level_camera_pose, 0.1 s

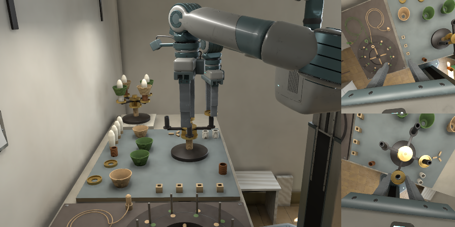R 147 364 1113, 0 100 0, -17 0 99, 51. L 39 270 773, 0 100 0, 20 0 98, 70. Base. Camera 564, -1 31 95, 100 3 0
R537591528500600500483500599051 L510567443500600500520500598070 B500500500

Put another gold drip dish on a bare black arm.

R537593528500600500483500599041
